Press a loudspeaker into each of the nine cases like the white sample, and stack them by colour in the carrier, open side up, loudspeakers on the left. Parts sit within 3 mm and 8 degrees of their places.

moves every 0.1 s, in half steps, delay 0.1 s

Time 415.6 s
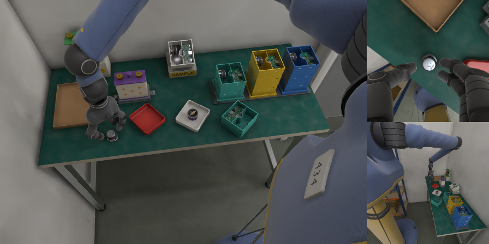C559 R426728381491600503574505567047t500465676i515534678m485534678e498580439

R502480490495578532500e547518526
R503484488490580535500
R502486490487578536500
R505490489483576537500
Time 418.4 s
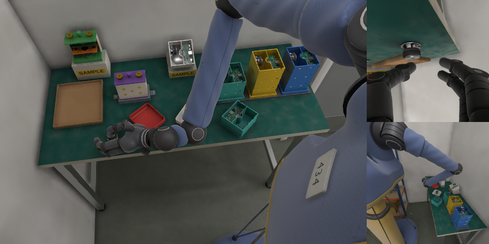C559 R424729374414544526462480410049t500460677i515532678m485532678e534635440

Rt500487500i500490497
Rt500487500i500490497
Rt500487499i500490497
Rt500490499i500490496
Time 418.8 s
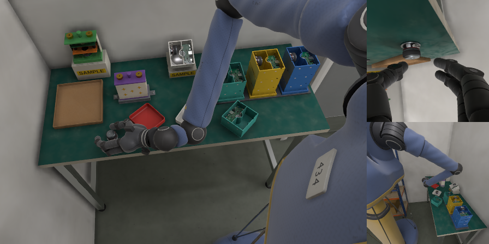C559 R424729374414544526462480410058t500444677i515520675m485527678e534635440

Ri500490496
Ri500492497
Rt500499500i500493498
Ri500493498
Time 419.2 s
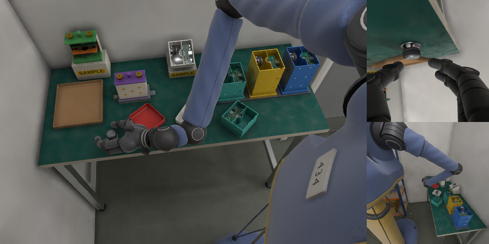C559 R424729374414544526462480410059t500436676i515509671m485527678e534635440

Ri500493498
Ri500493498
R503504497i500493497
R503512497
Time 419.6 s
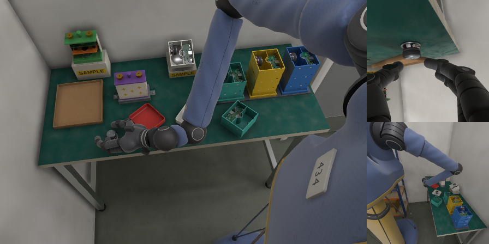C559 R424729374414544526462480410055t500436676i515500669m485527678e534635440

R502520499
R504526499
R505522497i500499500
R502514499
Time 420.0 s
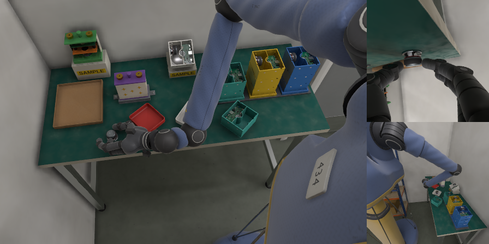C559 R424735374414544526462480410054t500436676i515497667m485527678e534637439

R500504498
hold
hold
hold
Rt500512500
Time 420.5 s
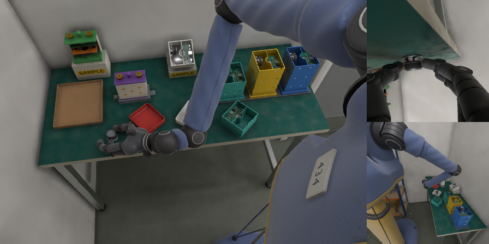C559 R424736374414544526462480410053t500436676i515496667m485527678e534638438

hold
hold
Rt500510500
Rt500512500i500498499
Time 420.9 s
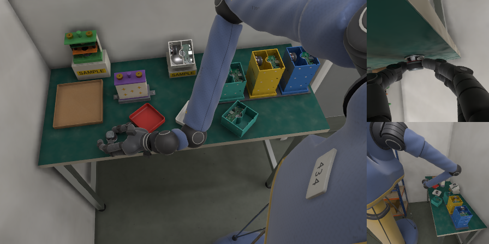C559 R424736374414544526462480410045t500445676i515498668m485527678e534638438

Rt500512500i500496497
R500498498t500511500i500492495
Rt500509500
Rt500506500i500491495
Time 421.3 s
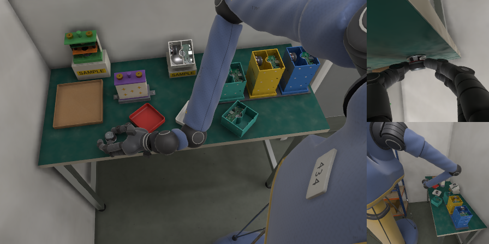C559 R424736374414544526462480410042t500450677i515501670m485527678e534638438

hold
hold
R502490499
R505480497e502484511
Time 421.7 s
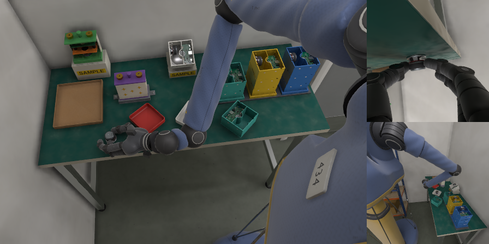C559 R424736374414544526462480410042t500450677i515501670m485527678e534638438

R516468500497500497500e513468522
R533460502492500492500e533452536
R554456505485498486500e557428553
R572456509479498483500e580410562
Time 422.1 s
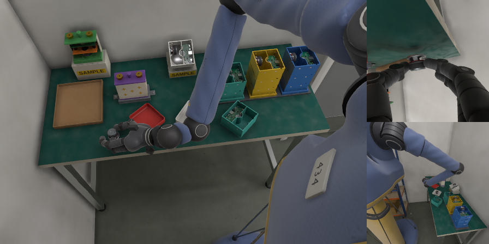C559 R429730374416548524461478410042t500450677i515501670m485527678e537633442

R587460512474498478500e595388566
R596464510473496475500e607380562
R600466511471496473500e613380551
R600470511470498470500e614384541
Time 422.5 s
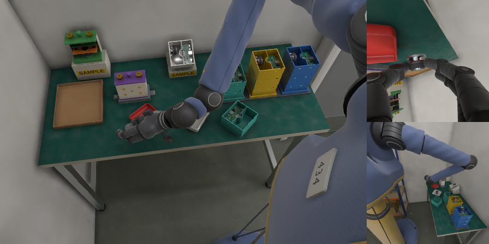C559 R447723377425564513459469414042t500450677i515501670m485527678e554613454

R600472513470498470500e610392530
R602476514470498470500
R604478514470498468500
R604480514470498468500
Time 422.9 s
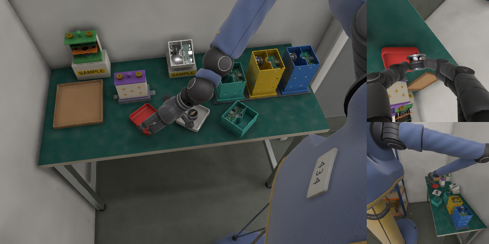C559 R468718380439579498452461421042t500450677i515501670m485527678e576593461

R604480514470498468500
R602482514471498466500
R602486514473498467500
R599488515473500467500
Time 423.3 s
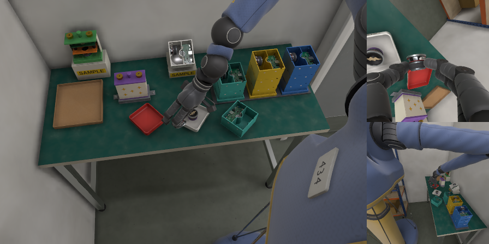C559 R490714383457588481444457429042t500450677i515501670m485527678e596580460

R604492514473500467500
R604494514473500467500
R604496514473500467500
R602496514473498467500e538488488
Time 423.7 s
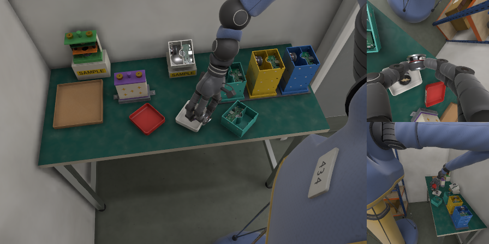C559 R512713386477590464434458438042t500450677i515501670m485527678e610573458

R601500516473498465500e527494492
R599504515475500465500e516500493
R587508512478500470500
R574516509481498475500
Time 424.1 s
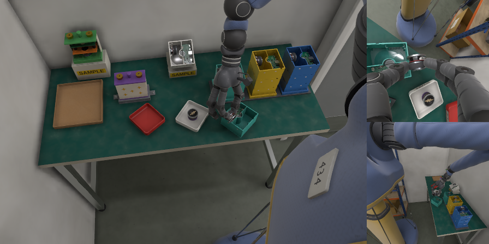C559 R533713389497585448425464445042t500450677i515501670m485527678e617571456

R552522506488498483500
R531522501493498488500
R515518499
R506512499
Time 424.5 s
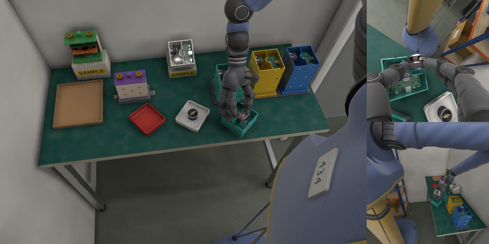C559 R542718390507580441422468447042t500450677i515501670m485527678e616572456

R502504499
hold
hold
hold
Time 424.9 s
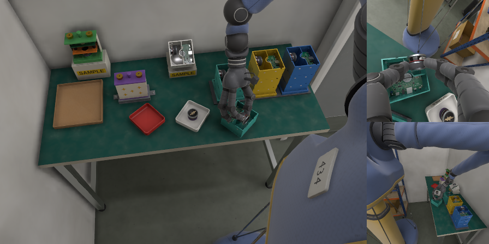C559 R542719391507580441422468447042t500450677i515501670m485527678e614573457

hold
R503498497502500499500
R503500497503498497500
R505500495503498497500
R503506495502498499500
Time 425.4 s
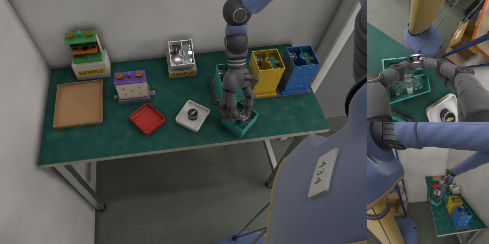C559 R543719391509581442422470446042t500450677i515501670m485527678e613573457

R505512495502498499500
R505516495
R506518493
R506518493
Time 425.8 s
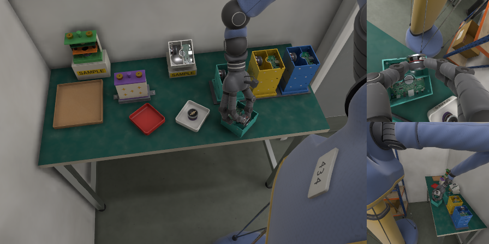C559 R544723390510582443422471445042t500450677i515501670m485527678e611574458

R505518495
R503518497
R501518496
R500512498
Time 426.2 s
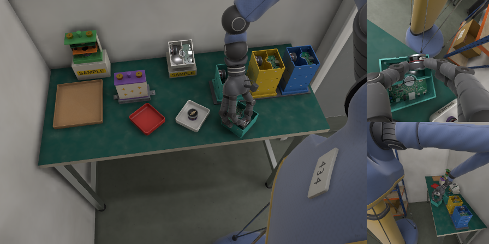C559 R544727389510581443422471445042t500450677i515501670m485527678e608576458

R502506499
R502502499
hold
hold
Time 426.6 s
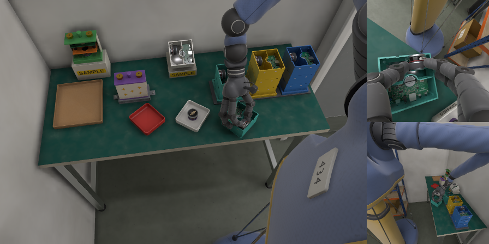C559 R544729389510582443422471445042t500450677i515501670m485527678e607577459

hold
Rt500487499i500497501
Ri500495500
Rt500487499
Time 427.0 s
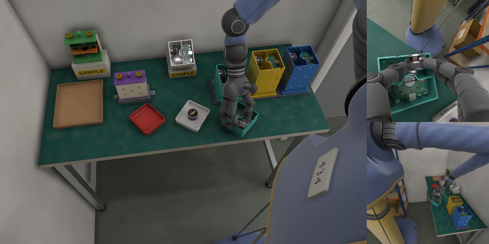C559 R544729389510582443422471445047t500444677i515499670m485527678e607577459

Rt500492500i500497500
Rt500499501i500498500
Rt500502501i500499500
Ri500500498
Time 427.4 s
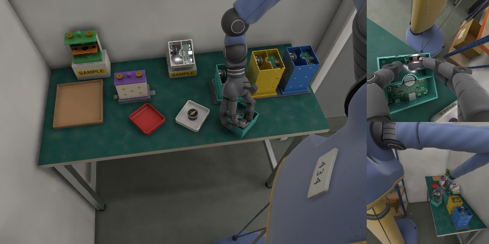C559 R544729389510582443422471445056t500435677i515499672m485527678e607577459

Ri500503499
Ri500504500
Ri500503500
Ri500500499
Ri500498500
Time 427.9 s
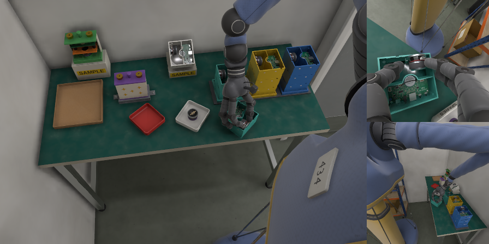C559 R544729389510582443422471445056t500437677i515503671m485527678e607577459

R501496496t500501499
R501486496i500498500
R500476498
R502462499501494504500
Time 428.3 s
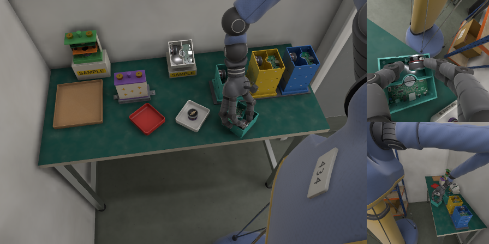C559 R544727389510582443422471445054t500438677i515501671m485527678e607576458

R504452499502486511500
R506452499504472519500
R510462502506458528500
R513476505507440539500
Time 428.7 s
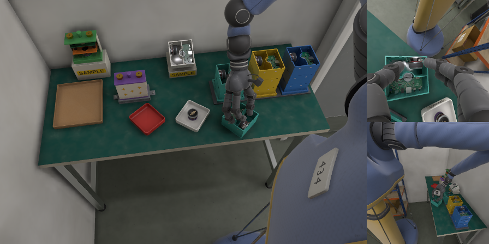C559 R545719390510584446434465433053t500438676i515500670m485527678e614572457

R517490506508428543500
R517496506508422545500e525494491
R517496506508418543500e527494492
R517498506511416542500e523494491
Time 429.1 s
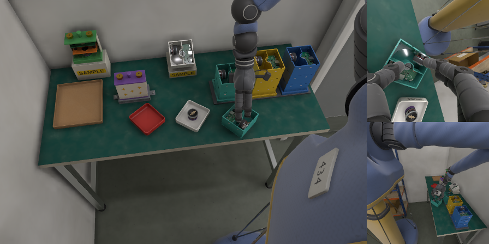C559 R548717392508589455489456411053t500438676i515500670m485527678e620569455

R519498507511416540500e523488491
R517498506512416536500e522488493
R519496507513414534500e523490491
R517498506513412530500
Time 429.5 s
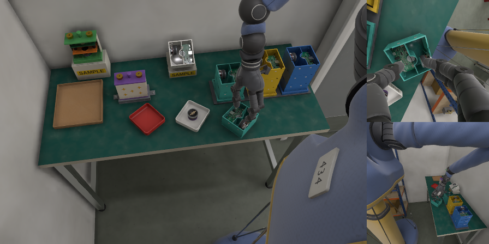C559 R552717394506594467554469422053t500438676i515500670m485527678e625568453

R517498506514412528500
R517498506512412526500
R519496507513412524500
R517496506514410520500e518494492
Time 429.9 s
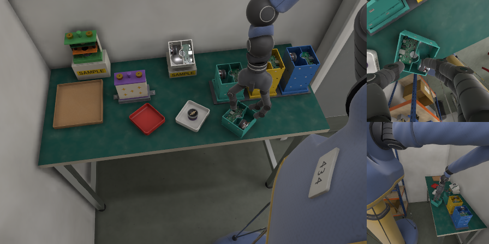C559 R555717397504598478595489470053t500438676i515500670m485527678e627565452

R517498506514410518500e518498492
R517498506515410514500
R517498506516412512500
R515498506515418508500
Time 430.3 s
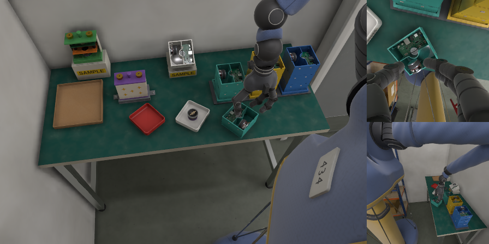C559 R558717399502600491594501534053t500438676i515500670m485527678e630564451

R514498503513430505500
R510498502509450504500e512496495
R508498502506468501500e512498495
R504496499504484501500e512498495
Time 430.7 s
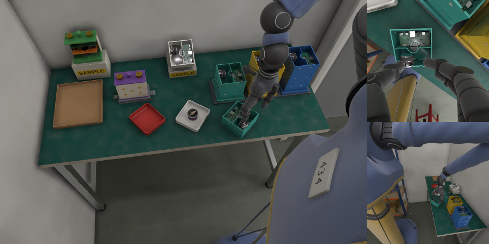C559 R561718400500600499569500572053t500438676i515500670m485527678e631563450

hold
hold
hold
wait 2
R500502498t500513500i500541508m500521500
